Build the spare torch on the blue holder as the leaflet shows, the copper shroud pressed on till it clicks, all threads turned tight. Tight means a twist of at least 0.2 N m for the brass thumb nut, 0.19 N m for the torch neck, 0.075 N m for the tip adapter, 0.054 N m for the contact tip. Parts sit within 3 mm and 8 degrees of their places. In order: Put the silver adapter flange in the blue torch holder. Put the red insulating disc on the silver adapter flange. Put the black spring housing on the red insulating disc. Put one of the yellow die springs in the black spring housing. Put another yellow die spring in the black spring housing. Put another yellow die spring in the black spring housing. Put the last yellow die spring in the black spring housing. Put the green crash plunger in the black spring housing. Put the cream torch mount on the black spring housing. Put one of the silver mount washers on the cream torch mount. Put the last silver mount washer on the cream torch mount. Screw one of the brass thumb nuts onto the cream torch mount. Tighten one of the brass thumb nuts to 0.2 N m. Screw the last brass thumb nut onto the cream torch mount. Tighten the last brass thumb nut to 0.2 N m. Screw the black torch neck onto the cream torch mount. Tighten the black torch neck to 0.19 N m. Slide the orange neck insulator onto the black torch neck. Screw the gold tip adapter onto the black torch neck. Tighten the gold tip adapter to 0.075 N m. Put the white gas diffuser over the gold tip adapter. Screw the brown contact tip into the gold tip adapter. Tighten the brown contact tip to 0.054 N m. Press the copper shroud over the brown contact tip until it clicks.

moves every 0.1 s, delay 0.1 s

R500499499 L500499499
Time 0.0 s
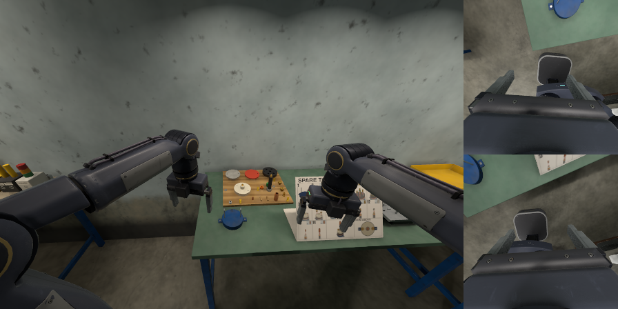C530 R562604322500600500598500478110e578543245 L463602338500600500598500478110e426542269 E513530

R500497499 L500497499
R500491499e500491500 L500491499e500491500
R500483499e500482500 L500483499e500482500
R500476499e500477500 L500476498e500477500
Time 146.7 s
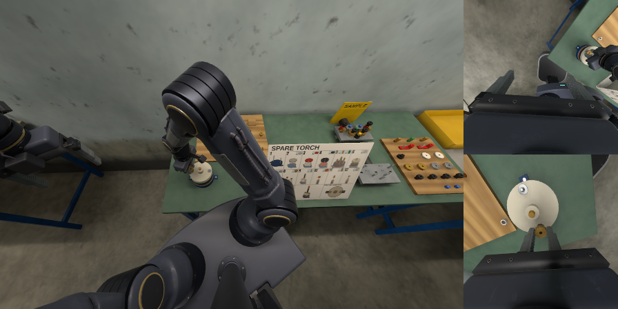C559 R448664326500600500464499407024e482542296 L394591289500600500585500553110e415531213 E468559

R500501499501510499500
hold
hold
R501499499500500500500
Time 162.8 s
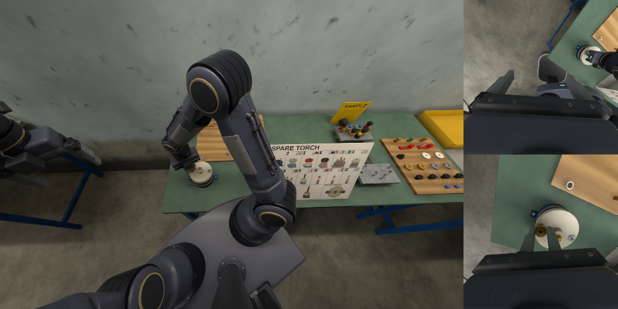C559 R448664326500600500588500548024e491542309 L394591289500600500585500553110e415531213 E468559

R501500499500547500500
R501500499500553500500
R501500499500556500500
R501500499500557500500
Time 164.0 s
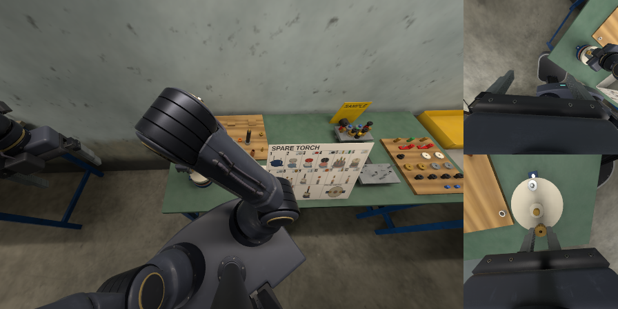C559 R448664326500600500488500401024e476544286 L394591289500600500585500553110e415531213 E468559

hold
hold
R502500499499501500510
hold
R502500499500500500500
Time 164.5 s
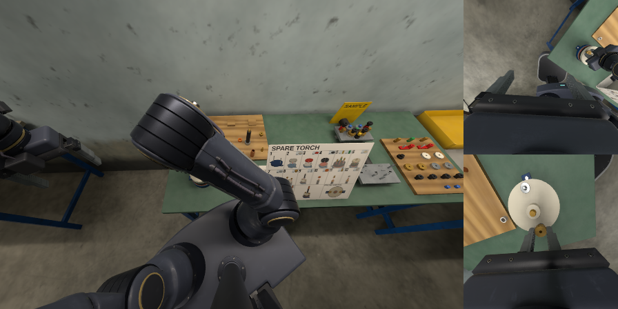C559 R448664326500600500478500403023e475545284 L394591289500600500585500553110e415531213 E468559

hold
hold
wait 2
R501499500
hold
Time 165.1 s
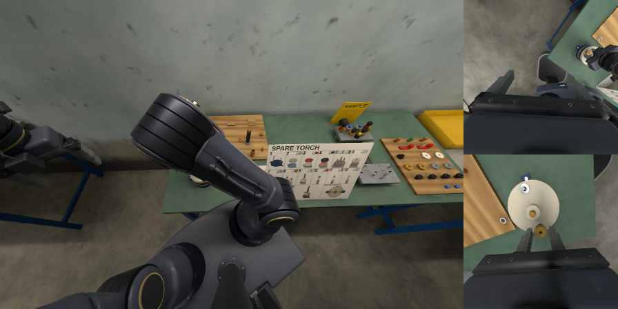C559 R448664326500600500478500403033e475545284 L394591289500600500585500553110e415531213 E468559

hold
R503492501500499500500
R506485504500497500500
R519483512500492500500
R533486523500487500503
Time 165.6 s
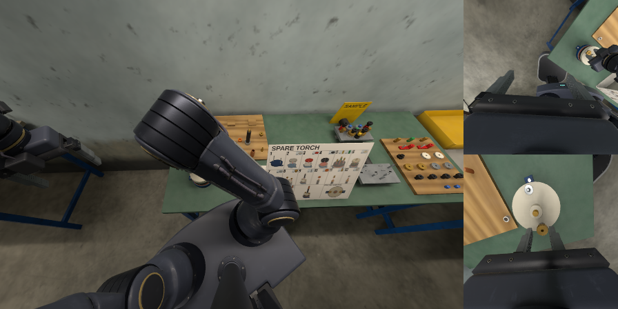C559 R449661327500600500479500402033e477543284 L394591289500600500585500553110e415531213 E468559

R544489532500480500500
R551491536500474500500
R555492539500469500500
R555492538500467500500
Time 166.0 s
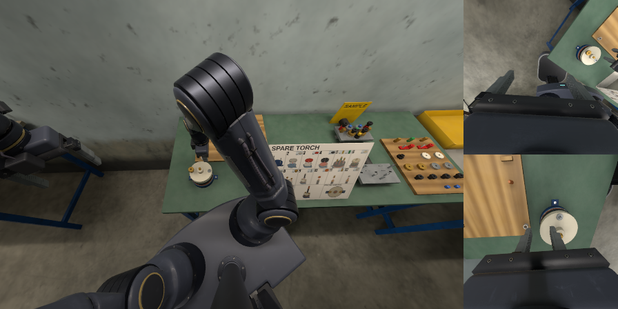C559 R469656341500600500513500401036e490537295 L394591289500600500585500553110e415531213 E468559

R553492538500465500500
R553492538500463499500
R553492538501462499500
R553491538501462500500
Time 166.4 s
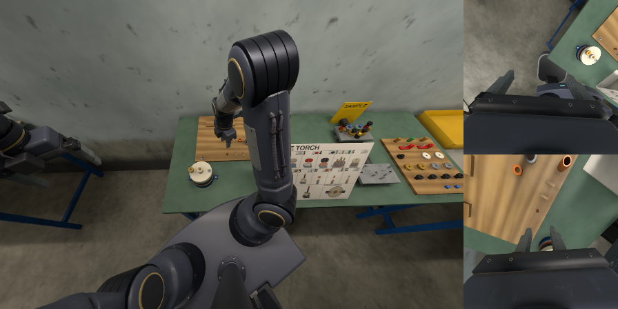C559 R488653356500600499556500417036e508535309 L394591289500600500585500553110e415531213 E468559

R553491538500463500500
R554492539500464499500
R553492538500466499500
R554492538501468500500
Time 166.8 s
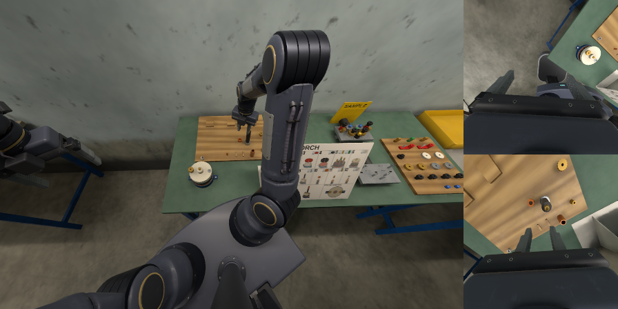C559 R513649374500600500593500463036e523537317 L394591289500600500585500553110e415531213 E468559

R553495537501472500500
R550501535500477500500
R540515528500485500500
R528531519501492500500
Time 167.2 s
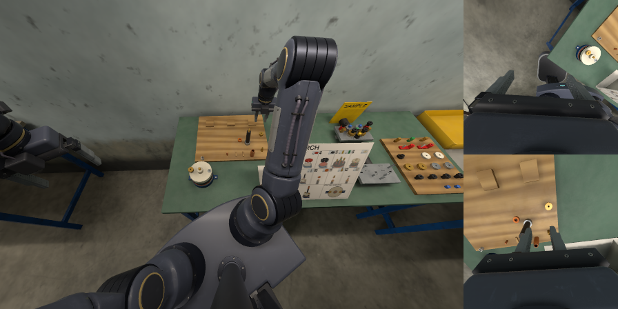C559 R535649390500600499600500500036e532542326 L394591289500600500585500553110e415531213 E468559

R515546510
R505552503
R500546500
R499535499
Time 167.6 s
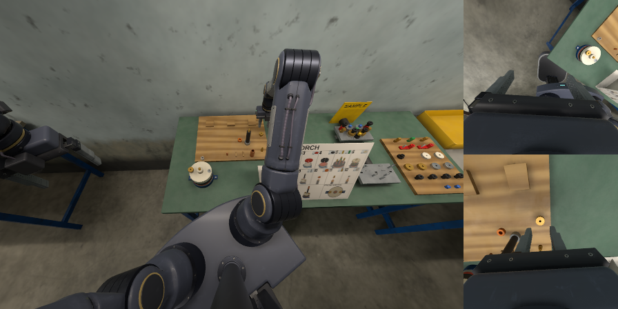C559 R540668394500600500600500504036e534553337 L394591289500600500585500553110e415531213 E468559

R500522499
R500513498
hold
R499501499
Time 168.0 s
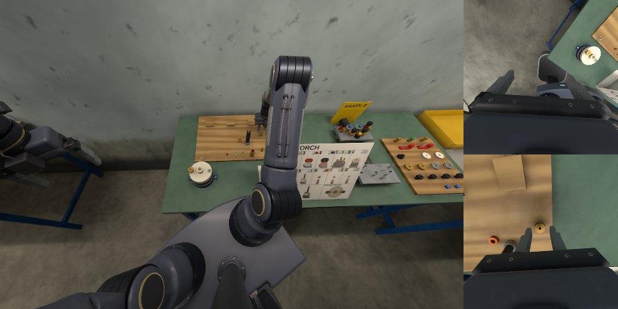C559 R540677394500600500600500504036e533559343 L394591288500600500585500553110e415531213 E468559

R500499499
hold
hold
R500499499
R499499499
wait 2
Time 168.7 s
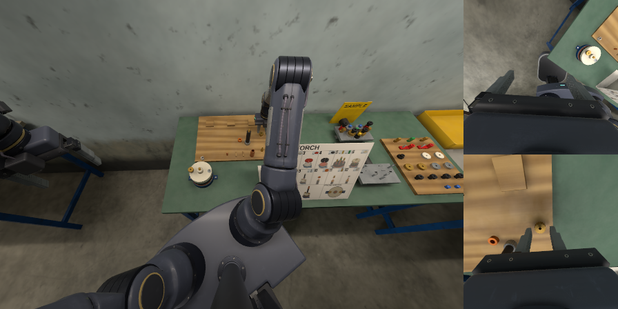C559 R540677394500600500600500504036e533559343 L394591289500600500585500553110e415531213 E468559

hold
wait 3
R499505499
R499511499
R500512499
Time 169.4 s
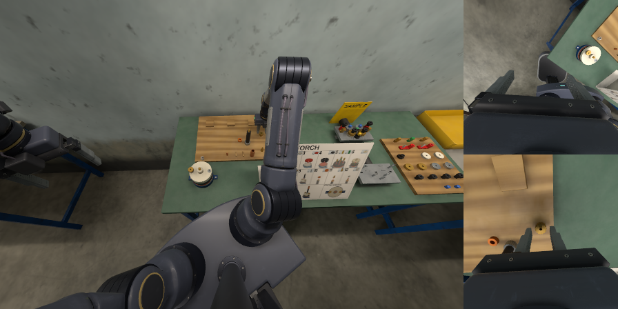C559 R540679394500600500600500504036e533560343 L394591289500600500585500553110e415531213 E468559

R500509499
hold
hold
R500499499500500500476
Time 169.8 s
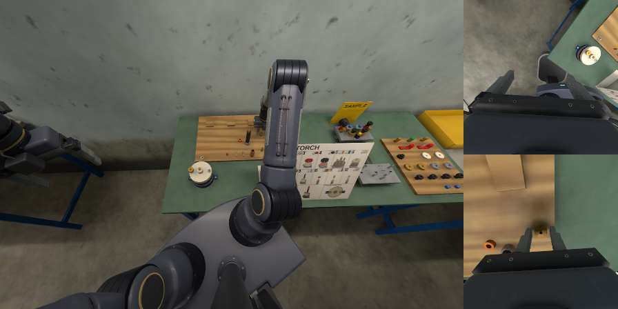C559 R540682394500600500600500504036e533562345 L394591288500600500585500553110e415531213 E468559

hold
hold
hold
hold
hold
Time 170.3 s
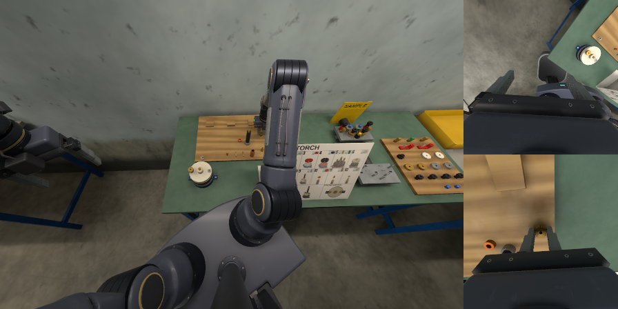C559 R540682394500600500600500504025e533562345 L394591288500600500585500553110e415531213 E468559

hold
hold
R499489498500494500500
R498477495500486500500
R494466486500472500500
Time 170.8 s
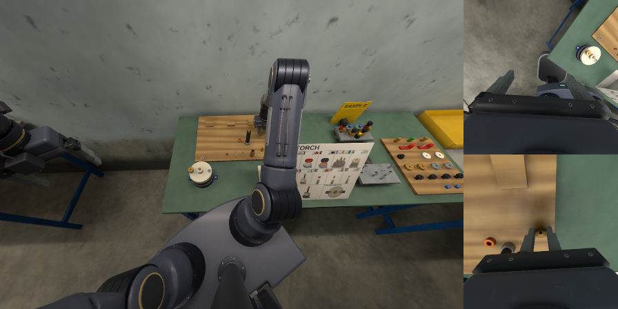C559 R539680394500600500599500510024e533562344 L394591288500600500585500553110e415531213 E468559

R489463475500460499500
R485471468500454499500
R484481465500453500500
R485491469499458500500
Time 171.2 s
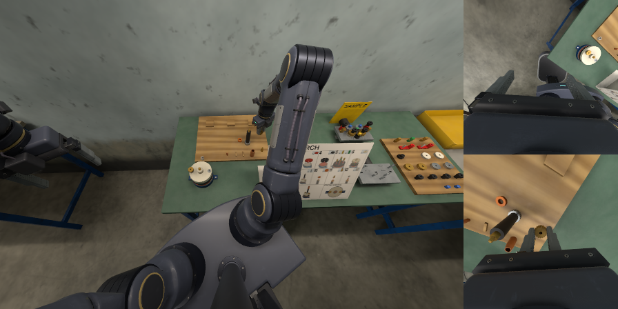C559 R536668385500600501583499556024e537550334 L394591288500600500585500553110e415531213 E468559

R487495474499463500500
R486497473500459500500
R484497469500453500500
R482496467500450500500
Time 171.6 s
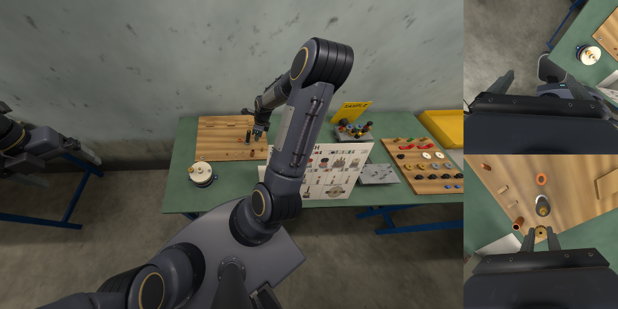C559 R528665371500600500527500596024e541544326 L394591289500600500585500553110e415531213 E468559

R481496469500450500500
R480496470500448500500
R479496472500448500500
R479497473499449500500
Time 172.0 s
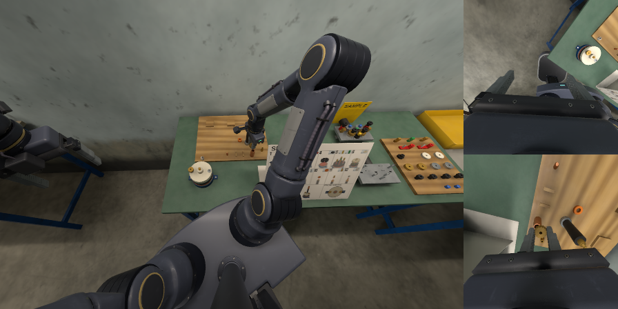C559 R520664359500600501454500589024e543541321 L394591289500600500585500553110e415531213 E468559

R478497474499449500500
R476496474500448500500
R475496476500449500500
R474497477500449500500
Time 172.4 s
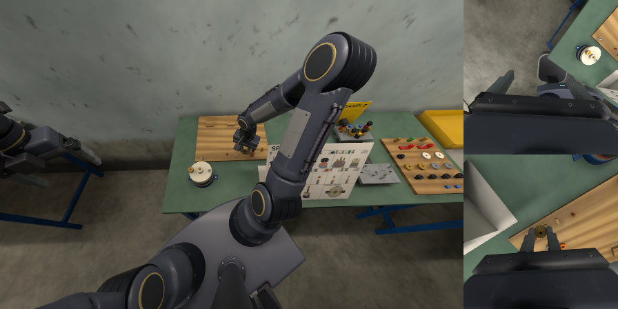C559 R511662348500600500405500533024e544539319 L394591289500600500585500553110e415531213 E468559

R472497478499449500500
R470496480499450501500
R468496481500450501500
R466496482500450501500
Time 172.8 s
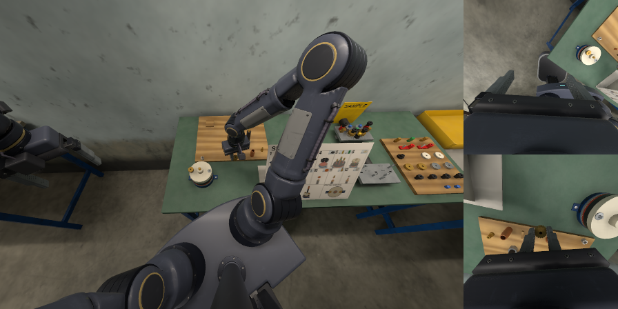C559 R498661340500600500409500459024e542540320 L394591289500600500585500553110e415531213 E468559

R463496482500450500500
R458496482500450500500
R456496481500452500500
R460497483500461500500
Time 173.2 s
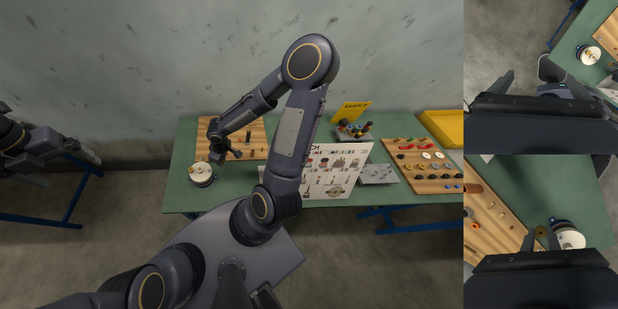C559 R484660333500600500453500412024e536543326 L394591289500600500585500553110e415531213 E468559

R467498486500472501500
R479501490500484501500
R489504493
R496504497500499500500
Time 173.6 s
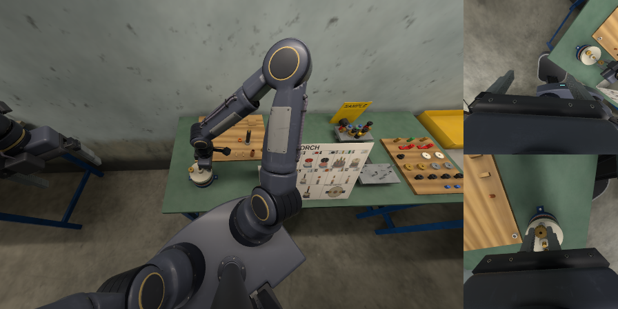C559 R469660327500600500497500400024e527547332 L394591289500600500585500553110e415531213 E468559

R499501499500500500500
hold
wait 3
R502500500
hold
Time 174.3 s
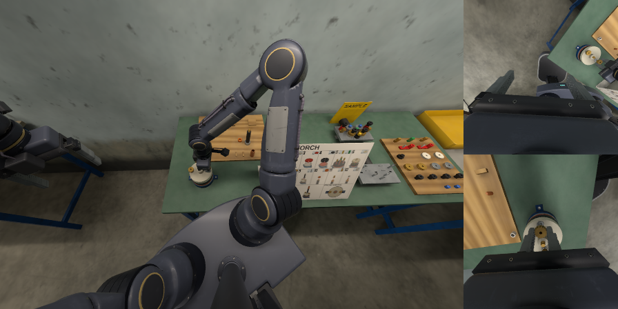C559 R469661327500600500497500400024e525548333 L394591289500600500585500553110e415531213 E468559

hold
hold
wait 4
R500501499
R500503499
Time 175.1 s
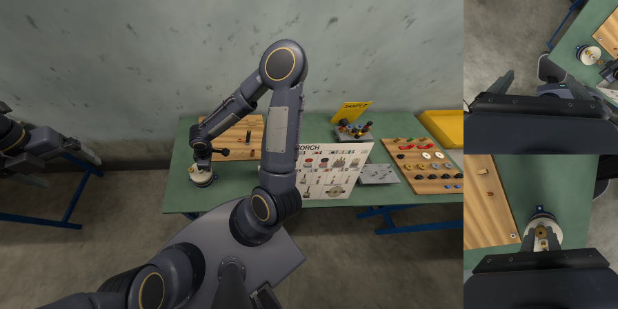C559 R469661327500600500497500400024e525548333 L394591289500600500585500553110e415531213 E468559

R501504500
R501504500
R501505499
R500505499
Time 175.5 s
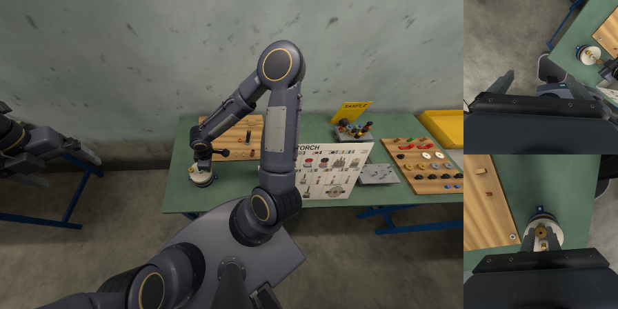C559 R469663327500600500497500400024e524549334 L394591289500600500585500553110e415531213 E468559

R500504499
R501503499
R501499499
hold
hold
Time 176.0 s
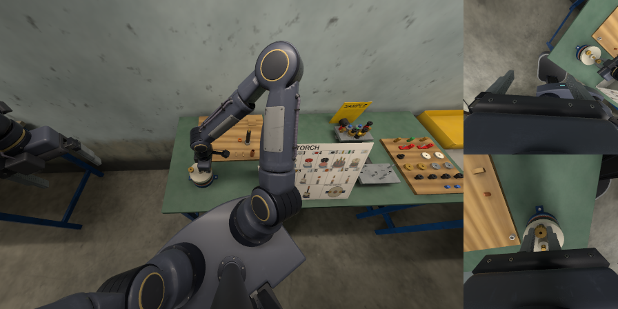C559 R469664327500600500497500400024e523550335 L394591289500600500585500553110e415531213 E468559

hold
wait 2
R500500499500518500500
R500500499500537500500
R500500499500549501500
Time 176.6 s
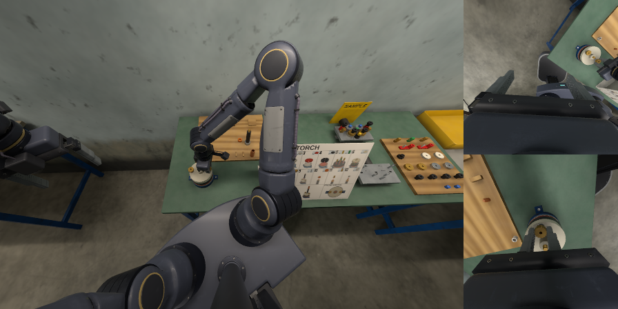C559 R469664327500600500480500402024e523549334 L394591289500600500585500553110e415531213 E468559

R500500499500557501500
R500500499500560500500
R500500499500560500500
R500500499500560500500
